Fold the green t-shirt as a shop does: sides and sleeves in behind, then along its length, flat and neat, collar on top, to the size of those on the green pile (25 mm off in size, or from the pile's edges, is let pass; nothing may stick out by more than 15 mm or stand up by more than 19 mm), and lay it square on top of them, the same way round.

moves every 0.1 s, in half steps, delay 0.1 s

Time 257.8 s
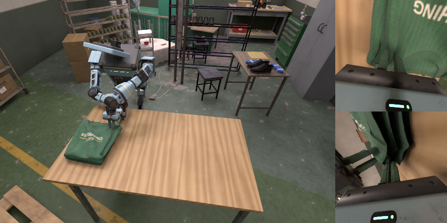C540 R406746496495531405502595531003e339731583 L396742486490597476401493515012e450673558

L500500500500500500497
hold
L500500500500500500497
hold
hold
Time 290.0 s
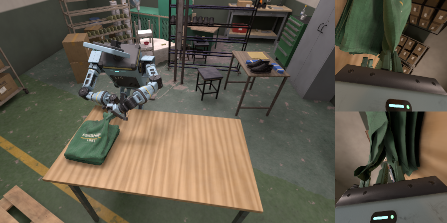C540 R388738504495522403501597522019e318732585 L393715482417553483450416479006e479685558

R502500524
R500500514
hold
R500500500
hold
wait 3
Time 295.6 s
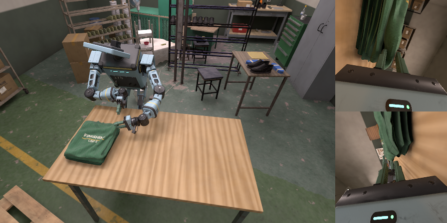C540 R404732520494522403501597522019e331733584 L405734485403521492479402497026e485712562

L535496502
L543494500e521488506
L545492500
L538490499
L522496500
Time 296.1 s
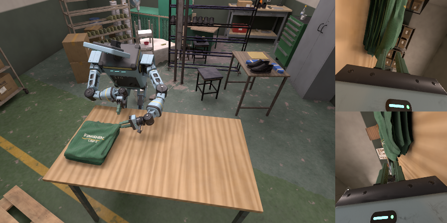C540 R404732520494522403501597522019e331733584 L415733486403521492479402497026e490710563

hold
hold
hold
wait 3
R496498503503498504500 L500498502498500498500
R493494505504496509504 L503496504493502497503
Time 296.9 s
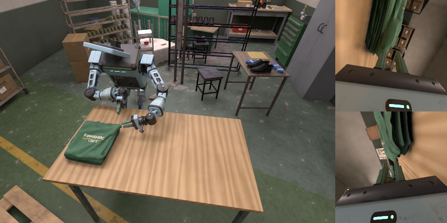C540 R404732520494522403501597522019e331733584 L418732486403521492479402497026e491710564

R487490506505496515500 L505492503489502496500
R483488507505494519505 L503488506487504496503
R477482510506490523500 L503486508485506495500
R472480513509490527504 L504484509482508493504
R472480513509490529500 L504482511478508492500
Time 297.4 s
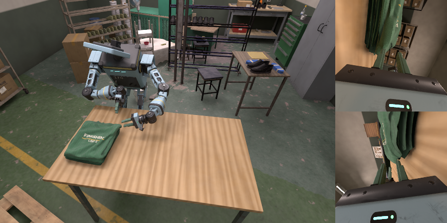C540 R401730522496526403488596526028e326729583 L418730487403523493476403506032e494708564

R472480513509488529505e466466490 L504484511478508492503
R470480514509488529500e464462490 L502484512478508492500
R470480514509488527505e464462492 L502484512478508492504
R470480515509488527500e467466496 L502484514478510492500
R468480516509488529505 L502486514476510492504
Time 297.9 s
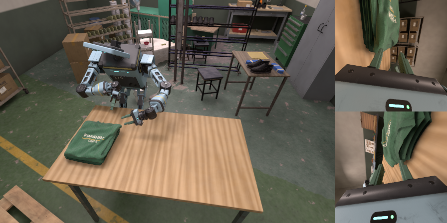C540 R392724525498533406459586531042e316720580 L419725490405530494470409527043e498704566

R468480516509488529500 L502484514474512492500
R468480516509486527505 L503484516476512492505
R466480516509486527500 L503484516476512492500
R464480517511486527505 L503486518474512492505
R465478519511486527500 L501486518472514493500
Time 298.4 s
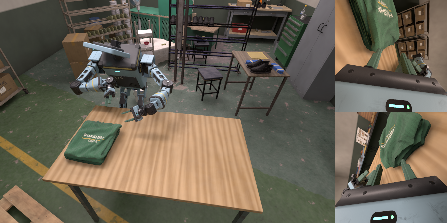C540 R383718530500541409432567530052e306711580 L420721494407537497467422553052e501701567

R465480519509486525505 L499486518472516493504
R465482519509486525500 L499486518474516492500
R465480519510484525505 L500488520474516490505
R467480518510484523500 L498488521472516493500
R467482518510486523505 L496486521472516493505
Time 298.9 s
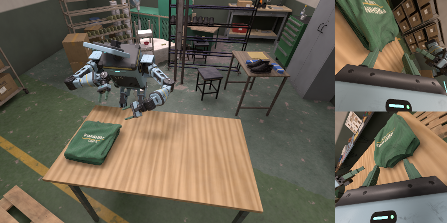C540 R373713535501550413414545525067e296702583 L420717499410544499471441575066e504699569

R467484518510486521500 L496488521474516492500
R467484518510486521505 L496488521475516494505
R465484519507486519500 L496490523475518494500e509488506
R467484518507484519504 L494490523474518492505
R467484518509484519500 L494488523475518494500
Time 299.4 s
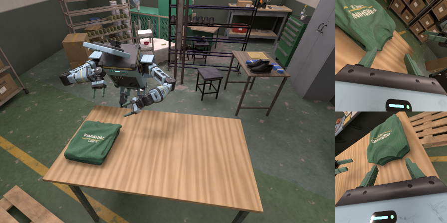C540 R363708540502557418404524515077e286694588 L419714506413549501481464592076e507696571

R467484518509486517505 L494490523475518494504
R467486518509486517500 L494492523475518494500
R469486518509486517503 L492492524477518494504
R473488517506488513500 L493492519479518496500
R476490514506492511500 L495494517483516495500
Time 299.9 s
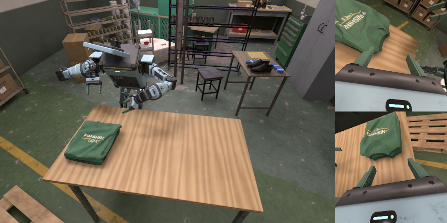C540 R354704545503564424400507502089e278688595 L417711512416555503496489599089e508694572

R481492509506494509500 L496496513487510496500
R489494506503496506500 L497496509492506499500
R494498503 L499500504496504501500
R498500500
hold
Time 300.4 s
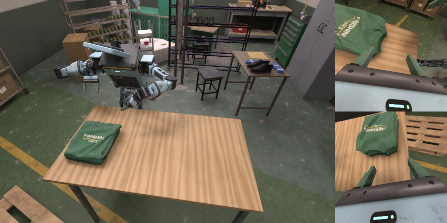C540 R350702548502567426400500497089e274686598 L416710515418557504505500600089e509694572

hold
B501500500
B507502500
B518505500
B530509500
B542512500
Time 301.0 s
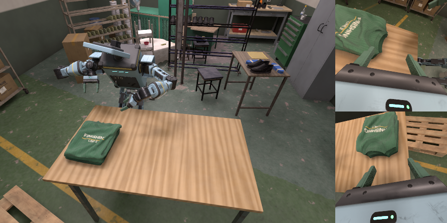C540 R350702545502567426400500497089e274686595 L416710513418557504506500600089e509694569

B551515500
B556516500
B559517500
B559517501
B557516501
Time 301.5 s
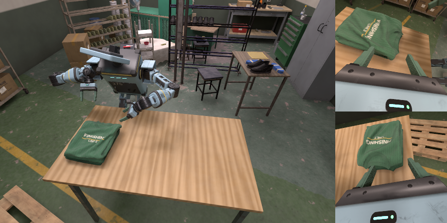C540 R354702516502567426400500497089e278686566 L421710483418557504505500600089e513694540

B551515500
R498500502500498500500 B543512500
R501498504 B533509500
B521506500
B508503500
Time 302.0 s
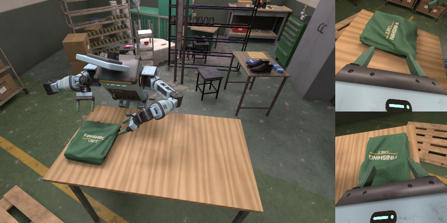C540 R358703488503567426400500496089e282686539 L424711455418557505505500600089e516694513

hold
hold
hold
hold
hold
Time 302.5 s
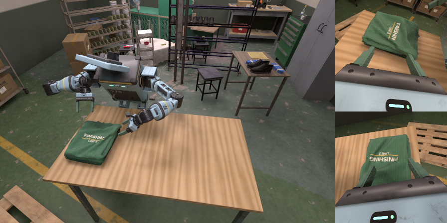C540 R358702487503567426400500496089e282686537 L425710454418557504505500600089e517694511

hold
hold
hold
R498502500499496496497
R494502501501494492494
